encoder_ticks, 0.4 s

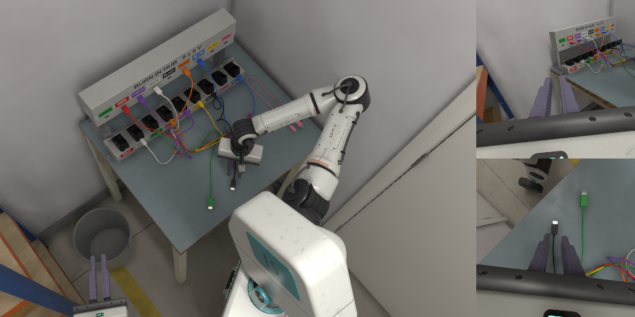R joints 37 103 -64 133 -96 63 -66, 252 -385 856, -2 8 -100, 98 17 0, 24. L joints 43 57 -71 114 151 -4 85, 496 43 966, 51 -84 -17, -86 -51 -3, 16. Torso joints 377. Base. Camera 185 185 2254, 5 -40 -91, -93 -35 10
2474,3214,1322,3566,956,2762,1294,24,2541,2697,1237,3340,3771,2006,3015,16,377,0,0,2048

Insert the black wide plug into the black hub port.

2456,3196,1306,3571,918,2748,1290,24,2540,2697,1237,3340,3771,2006,3015,16,377,0,0,2048
